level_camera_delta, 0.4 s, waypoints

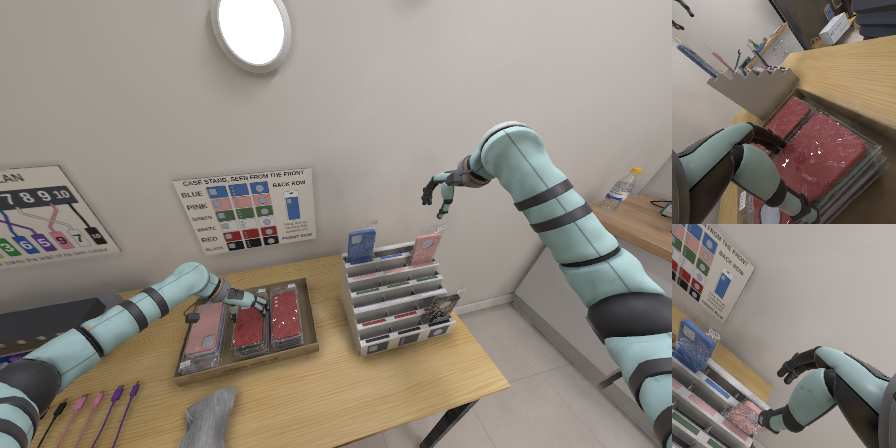R 238 280 472, -8 100 4, -18 -6 98, 46, tips 13 10 105, 21 68 105, 6 69 105. L -257 603 388, 3 100 0, -97 3 -22, 76, tips 13 7 104, 18 -82 105, 3 -82 105. Base. Head 6 32. Camera 675, 0 57 82, 100 0 0

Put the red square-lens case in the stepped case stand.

R411440417465518517500t500500500i500500500m500499500 L531452487525525500486t500487502i500507501m500504501 B500500500 E500501
